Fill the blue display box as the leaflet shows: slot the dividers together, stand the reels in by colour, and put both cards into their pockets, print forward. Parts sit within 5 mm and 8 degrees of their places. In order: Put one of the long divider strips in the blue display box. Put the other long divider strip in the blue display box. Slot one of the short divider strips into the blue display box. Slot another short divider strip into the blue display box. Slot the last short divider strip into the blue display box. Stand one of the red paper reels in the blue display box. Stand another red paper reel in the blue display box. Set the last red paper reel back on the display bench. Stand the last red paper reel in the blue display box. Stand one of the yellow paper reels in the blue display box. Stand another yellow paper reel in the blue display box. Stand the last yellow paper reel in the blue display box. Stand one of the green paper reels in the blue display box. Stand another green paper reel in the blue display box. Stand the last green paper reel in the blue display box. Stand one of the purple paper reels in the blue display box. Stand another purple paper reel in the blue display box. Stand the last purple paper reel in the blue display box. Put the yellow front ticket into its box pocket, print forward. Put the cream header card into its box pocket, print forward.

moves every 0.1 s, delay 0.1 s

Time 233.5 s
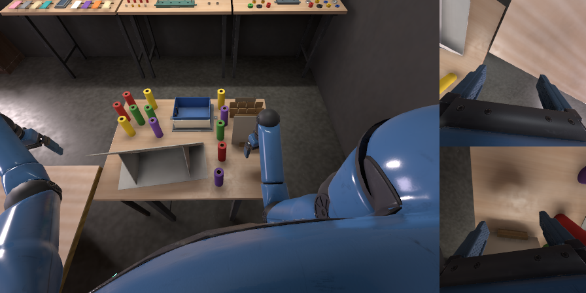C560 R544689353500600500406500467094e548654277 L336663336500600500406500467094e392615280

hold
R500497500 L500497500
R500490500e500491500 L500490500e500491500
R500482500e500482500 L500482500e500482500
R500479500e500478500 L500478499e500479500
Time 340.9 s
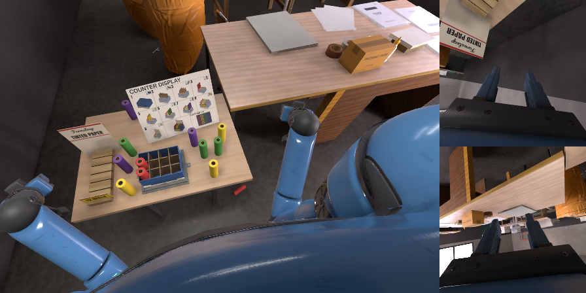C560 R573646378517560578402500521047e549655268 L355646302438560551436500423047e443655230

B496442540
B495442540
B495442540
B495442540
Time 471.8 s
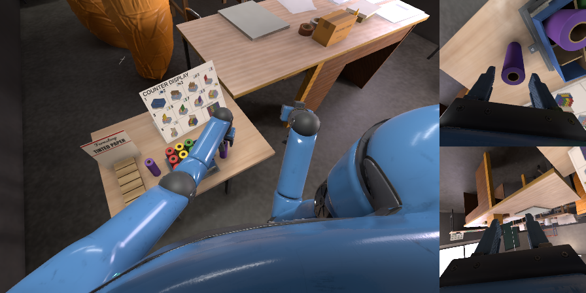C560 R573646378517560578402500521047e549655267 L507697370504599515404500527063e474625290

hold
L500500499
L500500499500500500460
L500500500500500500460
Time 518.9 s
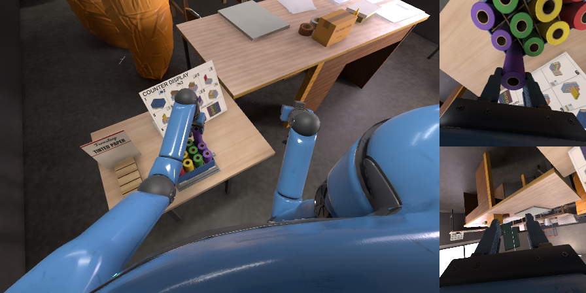C560 R573646378517560578402500521047e549655267 L477678376505599515404501527039e458630289

hold
L500513500
L500526500
L500530500
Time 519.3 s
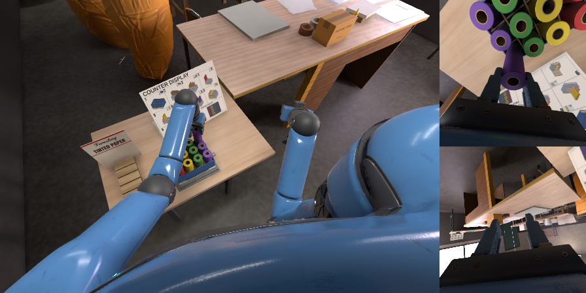C560 R573646378517560578402500521047e549655267 L477681376505599515404501527039e459630289

L500528500
L500525499
L500521499
L500512500
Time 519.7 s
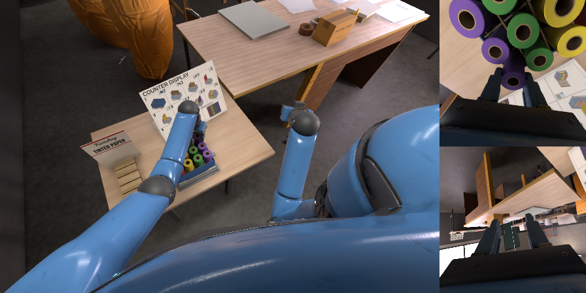C560 R573646378517560578402500521047e549655267 L477694376505599515404501527039e458630289

L500503500
hold
hold
L500500500500500500510
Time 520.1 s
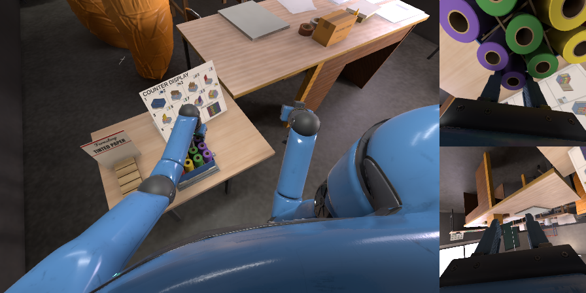C560 R573646378517560578402500521047e549655267 L476697376505599515404500527039e458630289

L500500500500500500507
hold
hold
L500496500
L500488500
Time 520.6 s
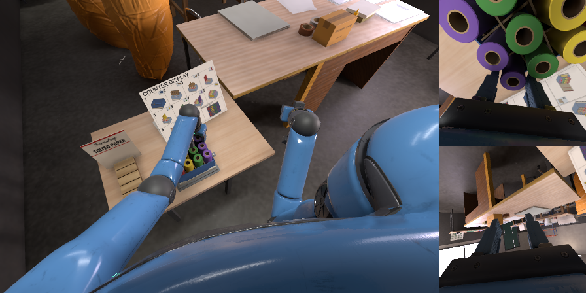C560 R573646378517560578402500521047e549655267 L477697376505599515404500527046e459630289

L500482499
L500480499
L499481499500500500476
L497482499
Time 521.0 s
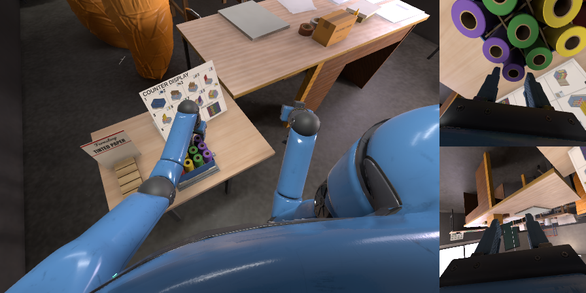C560 R573646378517560578402500521047e549655267 L476690376505599515404500527046e458631288

L488485493499503501500
L474490483498507502500
L463498474498510502500
L459505469498511502500
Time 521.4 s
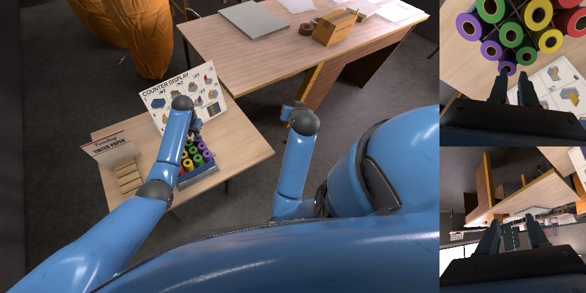C560 R573646378517560578402500521047e549655267 L470684372504599514405499532022e455634285

L458507468497510502500
L458504467497510502500
L460502466498511502500
L462503464498510502500
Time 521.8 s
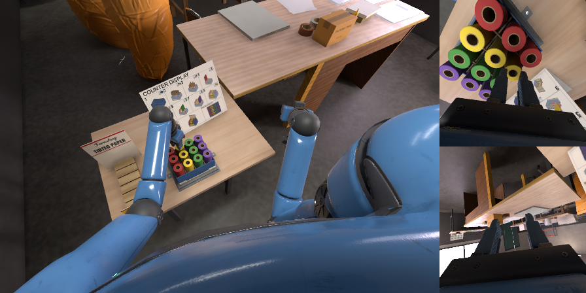C560 R573646378517560578402500521047e549655267 L452686358503599510412498547022e448642274

L464504461498510502500
L467507459498511502500
L470510458498511501500
L472512457497511501500
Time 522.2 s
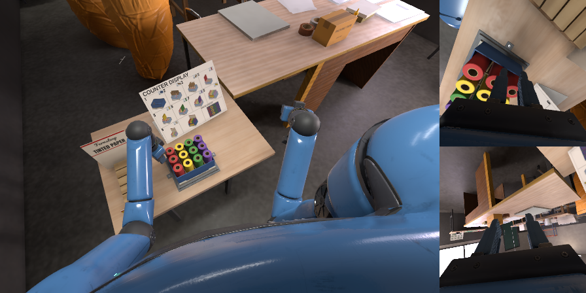C560 R573646378517560578402500521047e549655267 L436687341502600507421497561022e443649260

L473511456498511501500
L472511457498511501500
L472510457498511501500
L472507456498512501500
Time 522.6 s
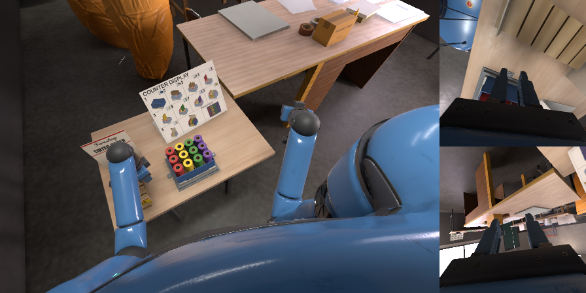C560 R573646378517560578402500521047e549655267 L423692322502600504433498574022e442654245

L472508457497512502500
L474511459497511502500
L481514467498509502500
L490515481499505501500
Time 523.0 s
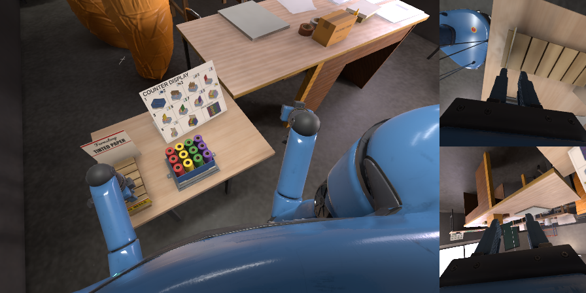C560 R573646378517560578402500521047e549655267 L411696303501600501447500585022e444655232

L496512492500502501500
hold
hold
hold
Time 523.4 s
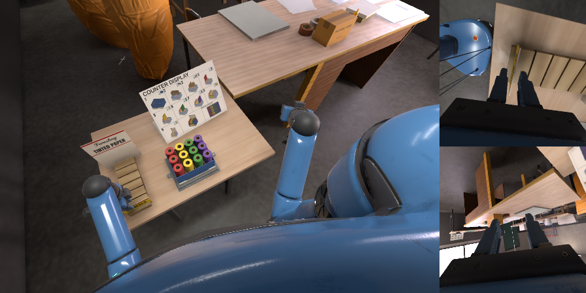C560 R573646378517560578402500521047e549655267 L408701298500600500451500587022e446655228

L500500500
L501505501
L503513503500501500500
L505518505
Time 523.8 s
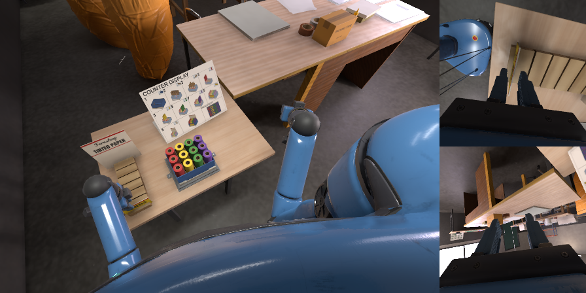C560 R573646378517560578402500521047e549655267 L408702298500600500451500587022e446655228

L505519506
L503514505
L502506502
hold
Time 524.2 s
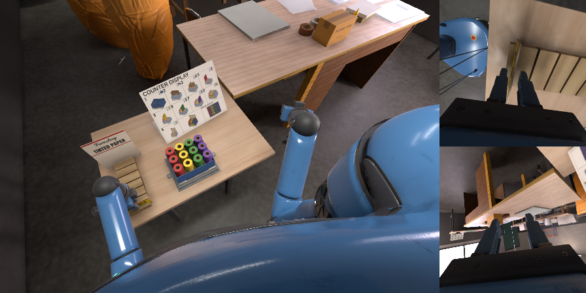C560 R573646378517560578402500521047e549655267 L410710300500600500452500588022e446655229

hold
L500500499500500500478
hold
hold
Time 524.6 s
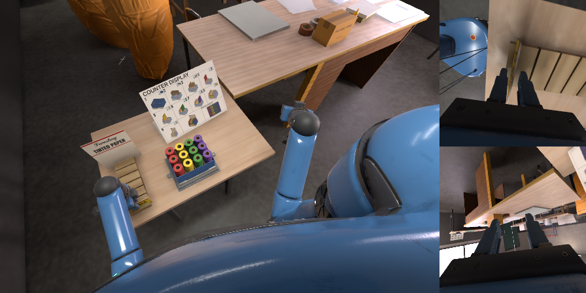C560 R573646378517560578402500521047e549655267 L411710300500600500452500588022e446655229

hold
hold
hold
L500495500
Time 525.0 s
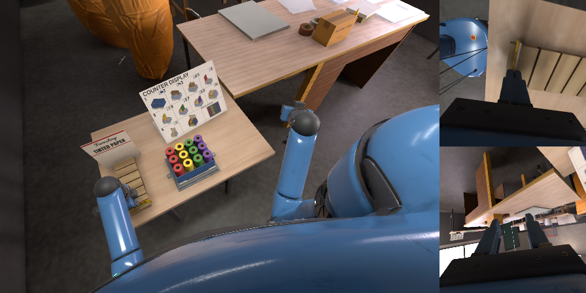C560 R573646378517560578402500521047e549655267 L410710300500600500452500588002e446655228

L500488500
L500477501
L500464501
L508462504
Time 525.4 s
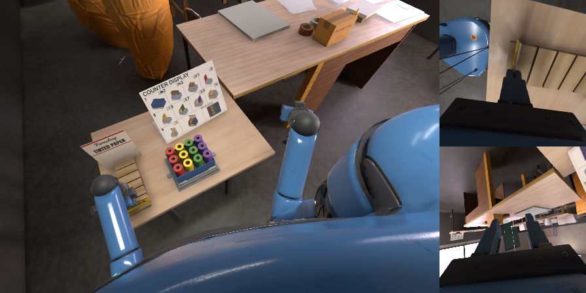C560 R573646378517560578402500521047e549655267 L411705300500600500452500588002e446655229

L522471511500501501500
L535485516501501501500
L543497518501501500500
L546502519501501500500
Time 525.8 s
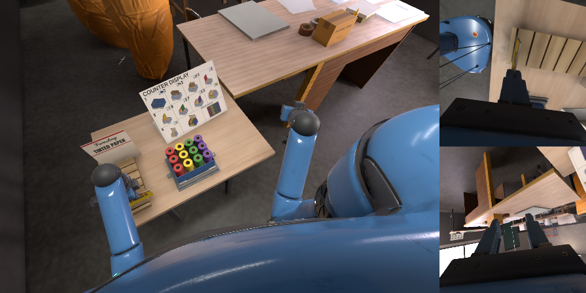C560 R573646378517560578402500521047e549655267 L419692305498600501453498588002e445655231

L547502520502501501500
L547501520503501501500
L547502519503500501500
L547503519504499501500
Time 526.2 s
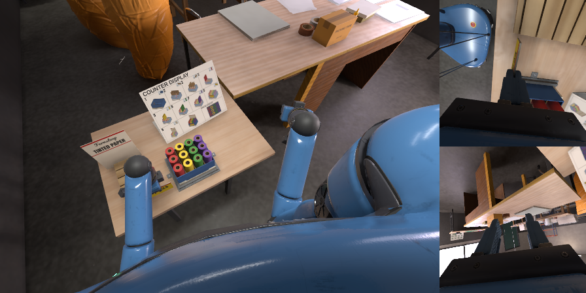C560 R573646378517560578402500521047e549655267 L440693313496600504454495589002e446655234

L547504521505499500500
L547504522506499500500
L547502522506499499500
L545502521506500499500
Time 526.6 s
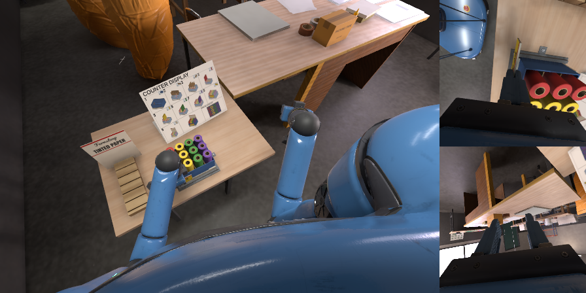C560 R573646378517560578402500521047e549655267 L461694322494599510453488588002e449655240

L542505521506500499500
L530509519505499499500
L512512515
L501510509501500499500
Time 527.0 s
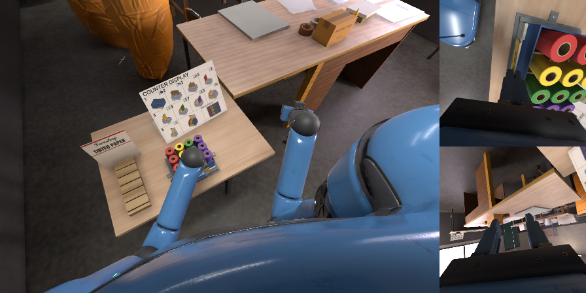C560 R573646378517560578402500521047e549655267 L478697331494598518452481586002e454653246

L499504504
hold
hold
hold
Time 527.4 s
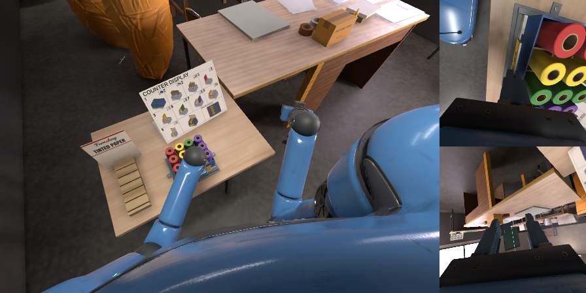C560 R573646378517560578402500521047e549655267 L479699333495598519452481586002e454653248

L499500500
L497501501
L495507505
L493512509
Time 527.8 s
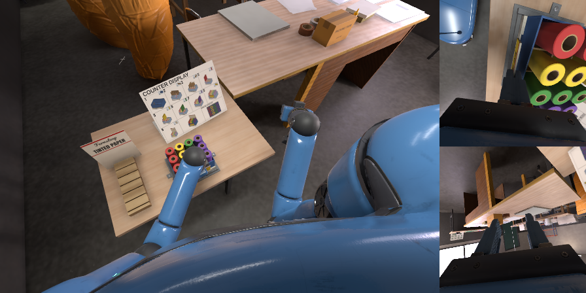C560 R573646378517560578402500521047e549655267 L478699333495598519452481586002e454653248

L495511507
L498507502
L498504498
L497502497500500501500
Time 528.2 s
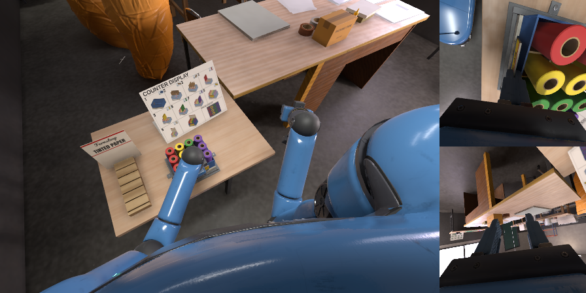C560 R573646378517560578402500521047e549655267 L476704336495598519452481586002e454652249

L499501499499500503500
L501502501498499504500
L501502501498499503500
L501503500
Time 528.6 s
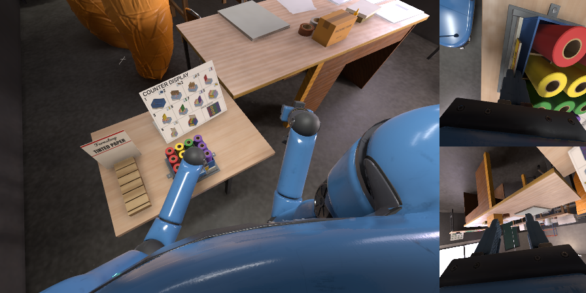C560 R573646378517560578402500521047e549655267 L476705336492598518452481586002e454652250

L500503500499500500500
L500502501498500499500
hold
hold
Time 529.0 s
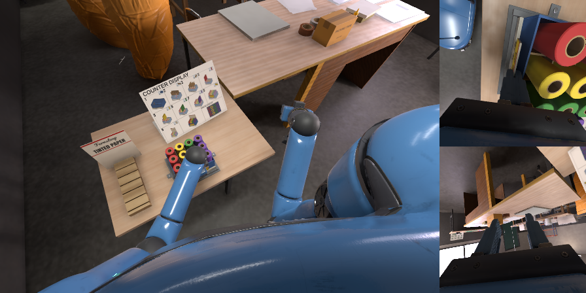C560 R573646378517560578402500521047e549655267 L476706336491598516453481586002e455652252

hold
L500500500500500500511
hold
hold
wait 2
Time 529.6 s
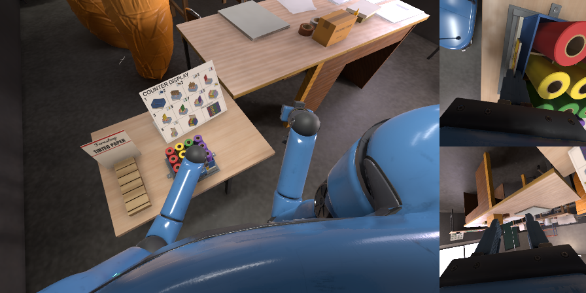C560 R573646378517560578402500521047e549655267 L476706336491598515453483586002e455652252

hold
L499496501
L500488499
L502478496
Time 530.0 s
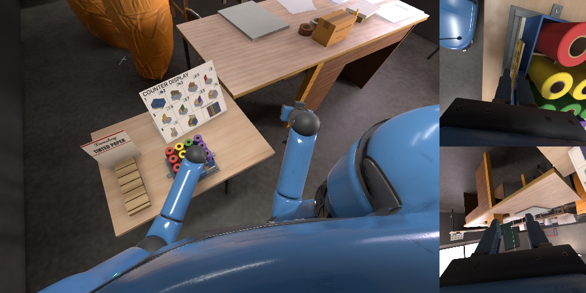C560 R573646378517560578402500521047e549655268 L476706336492599514453483587012e455652252

L505471492
L505476491
hold
L500498499
